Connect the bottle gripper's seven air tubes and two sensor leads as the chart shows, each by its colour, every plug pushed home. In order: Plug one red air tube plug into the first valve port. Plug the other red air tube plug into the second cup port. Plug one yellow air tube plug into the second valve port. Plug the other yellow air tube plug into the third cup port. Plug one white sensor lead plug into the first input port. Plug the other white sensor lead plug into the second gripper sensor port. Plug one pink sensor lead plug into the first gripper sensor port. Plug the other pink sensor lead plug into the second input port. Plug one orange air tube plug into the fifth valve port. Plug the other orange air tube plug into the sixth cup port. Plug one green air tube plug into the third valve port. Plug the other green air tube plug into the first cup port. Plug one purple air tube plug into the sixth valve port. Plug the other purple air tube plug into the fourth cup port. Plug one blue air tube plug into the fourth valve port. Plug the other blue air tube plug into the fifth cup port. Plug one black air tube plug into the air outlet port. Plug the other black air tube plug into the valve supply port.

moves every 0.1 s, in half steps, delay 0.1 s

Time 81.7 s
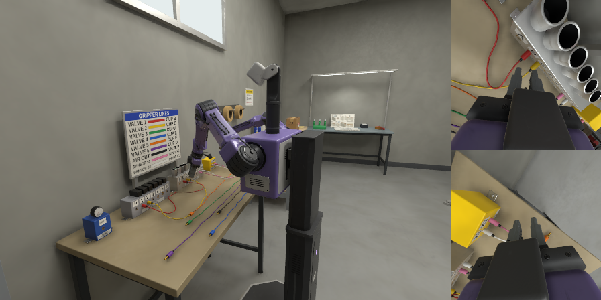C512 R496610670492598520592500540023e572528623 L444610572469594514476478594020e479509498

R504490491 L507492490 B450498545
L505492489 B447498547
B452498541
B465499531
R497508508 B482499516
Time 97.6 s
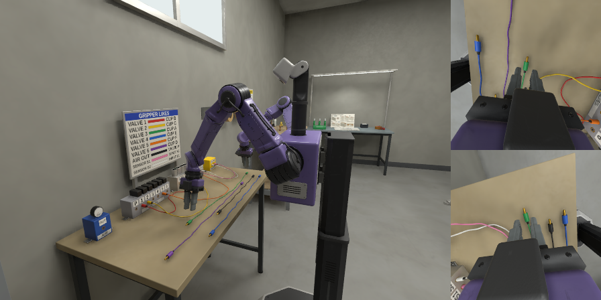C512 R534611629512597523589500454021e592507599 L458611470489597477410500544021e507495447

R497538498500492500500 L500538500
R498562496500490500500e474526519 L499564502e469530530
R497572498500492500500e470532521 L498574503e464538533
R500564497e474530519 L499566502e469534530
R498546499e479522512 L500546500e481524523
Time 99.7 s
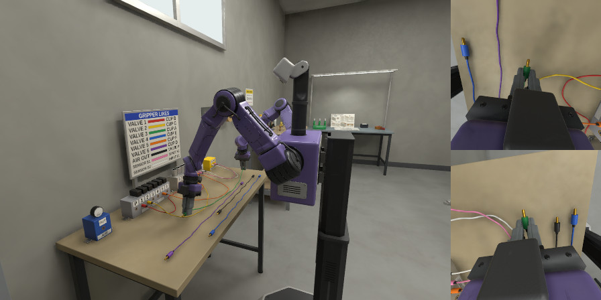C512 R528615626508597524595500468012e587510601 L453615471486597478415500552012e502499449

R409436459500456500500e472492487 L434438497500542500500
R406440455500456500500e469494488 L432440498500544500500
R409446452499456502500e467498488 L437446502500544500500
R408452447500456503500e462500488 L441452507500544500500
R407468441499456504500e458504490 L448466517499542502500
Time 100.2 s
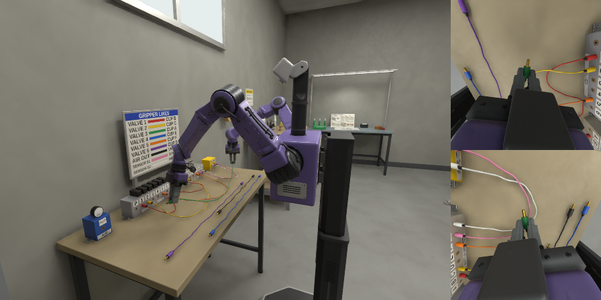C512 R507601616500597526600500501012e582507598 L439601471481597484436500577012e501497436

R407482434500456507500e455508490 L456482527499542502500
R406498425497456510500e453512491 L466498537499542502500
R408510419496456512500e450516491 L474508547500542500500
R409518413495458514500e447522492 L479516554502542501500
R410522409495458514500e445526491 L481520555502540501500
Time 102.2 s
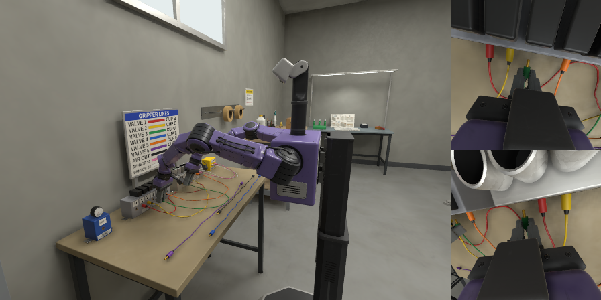C512 R438618559463592484539531587012e537543584 L415618507476597511541500591012e478530443

hold
hold
hold
hold
R499500502 L499500502
R491502506500502503500 L489500505500500503500
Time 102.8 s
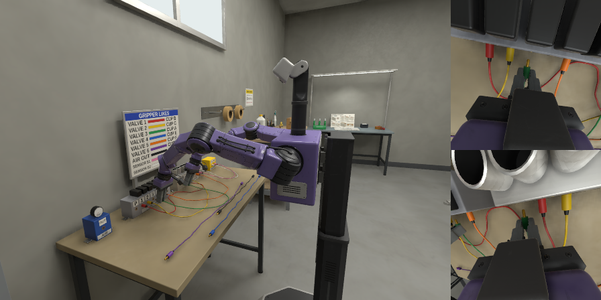C512 R438618559463592484539531587012e537543584 L415618507475596511541500591012e478529443

R479504509501502506500 L480502510502500504500
R472502512 L474502513504500505500
R472502512 L474502513
R475500511502502504500 L475502511502500504500
R476502513504502505500 L475500511503500507500
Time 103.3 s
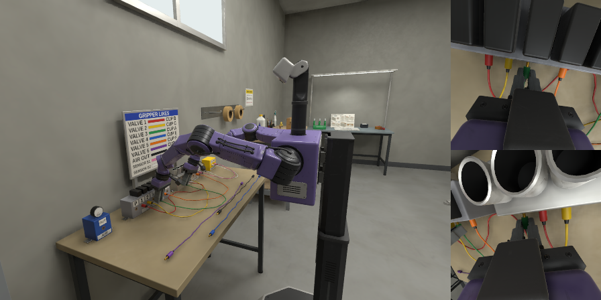C512 R434619561461591485539531587013e535545582 L411619509473596512541500591012e478532445

R470502515 L469502512
R468502514 L468500514
R468500514498500496500 L468498514498498496500
R474500513494498491500 L471496514497498490500
R481502509496498495500 L476498510498500496500
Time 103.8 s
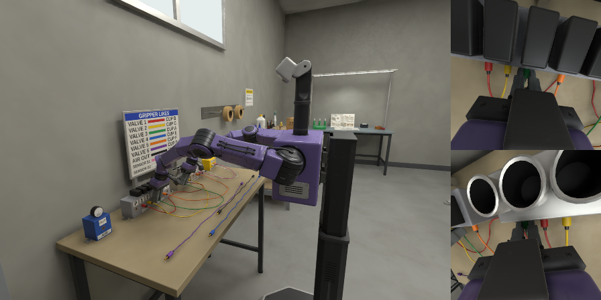C512 R432618562461591486539530587012e533549578 L409619510474596512541500591012e477536448

R481504509501502506500 L481502509504500505500
R489504505 L489502505
R497504500501502506500 L497500500e498482479
R502504501 L500500500502500501500
R503502500 L503500500
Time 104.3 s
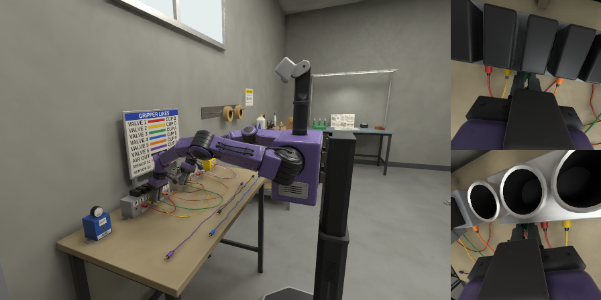C512 R432618562463592484539530587012e533549578 L408618510475596511541500591012e477537449

R503502500500500500500
hold
hold
R503502500500500500510 L501500498500500500510
R503502500500500500509 L501500498500500500509
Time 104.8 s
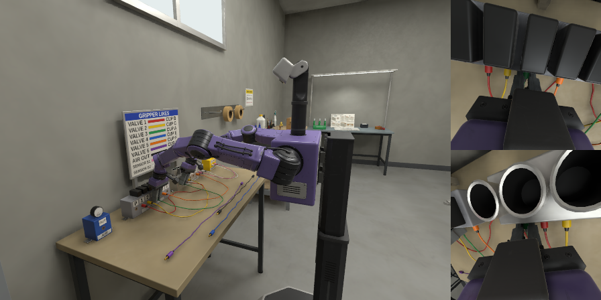C512 R432618562463591484539531587012e533547579 L409618510475596511541500591012e477536447

hold
hold
R500496500 L503496500
R506480495501504498500e505488506 L508480496500496500500
R514462490501508498500 L517462490500490500500
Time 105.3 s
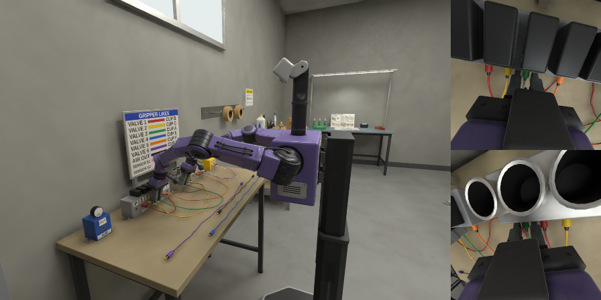C512 R432618562463591484539531587021e534547579 L409618510475596511541500591021e477536447

R536452491504518498500 L528454468500480500500
R557456499505530496500 L537458445500468500500
R576472507506538495500 L538474422500460500500
R584488516506542495500e544420521 L537488411500456500500e522440449
R587500523506544492500 L536498405498454499500e523450450
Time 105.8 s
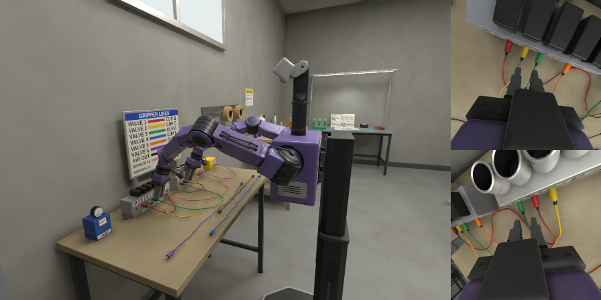C512 R442610562462592494555527579021e539534584 L415610500473596506522500598021e480523441

R589504524506546492500 L536502408500454497500e524454456
R589504524506546492500 L537502406500454497500e527454463
R590502522506546492500 L537500406500454497500e529456466
R590502522504546491500 L538500405498454499500e530460468
R591502521504546491500 L537502406498454499500
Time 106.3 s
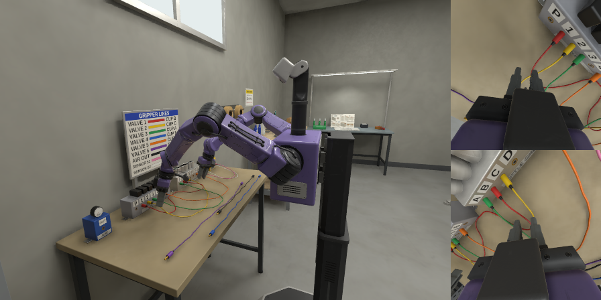C512 R460610566467594509578522559021e548519585 L422610481473596498491499600021e486512431

R590504522504544491500 L536502408498454499500
R590502522504544491500 L536502408498454499500
R589502519503544490500 L539500407498454499500
R590502518503546490500e526462481 L539502407498454499500e530472475
R590502518501546488500 L537502406500454500500
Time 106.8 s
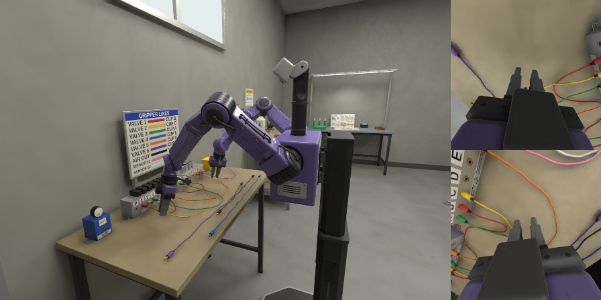C512 R481611571479595522595515527021e555507580 L432611459476596488454500589021e493504425

R592502519501546488500 L537502406500454500500
R590502518501546488500 L536500408498454499500
R590502518500546490500 L539500410498454499500
R590502518500546490500e530476492 L539500410498454499500e528484478
R590502518498544489500 L539502410500454500500
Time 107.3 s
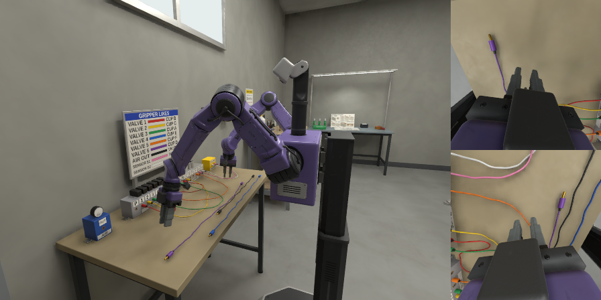C512 R501611575495596527599508492021e561500576 L440611438482596481426500567021e500499420

R589502517498544489500 L537502411501454498500
R583500515497540490500 L535502417500458497500
R566500510497534493500 L528500434498466499500
R547500506499524494500e518492503 L521500453498478499500
R527502504498514496500e509498504 L511498474500486500500
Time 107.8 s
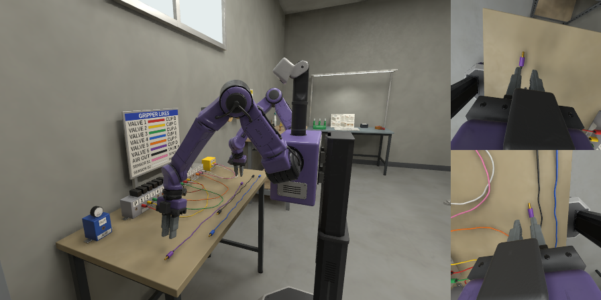C512 R519611578508597524593501463021e568495575 L447611421489597477409500541021e506496415

R514502505500508497500e504500505 L508500486
L502500494498496499500
R503500500
hold
hold
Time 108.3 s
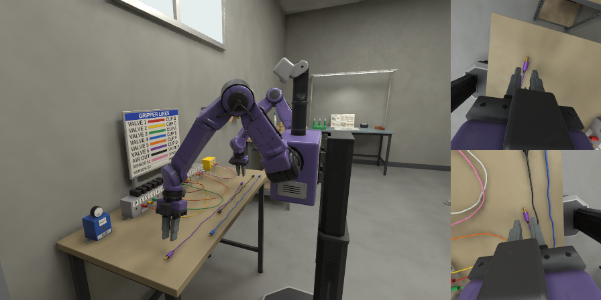C512 R521611579511597524591500458021e570495576 L449611418491597476407501537021e507495415

hold
R500518500500496500500 L500518500500504500500
R498538499500492500500 L500540500500506500500e476516503
R500562497500490500500 L500564500500508500500e460528508
R498572499500492500500e439524476 L497574500502508501500e454532514
R501564498e441520465 L497564500e459528520
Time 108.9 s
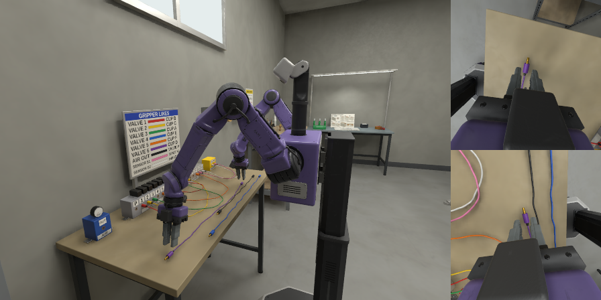C512 R521619578510597524593500462021e565497576 L449619418490597476408501540021e503498415

R500546500e454514468 L500546500e470522515
R501522498e477508481 L500524500e484512508
Re491502491 Le493506503
L502500501
R500500500500500500497 L502500501500500500497
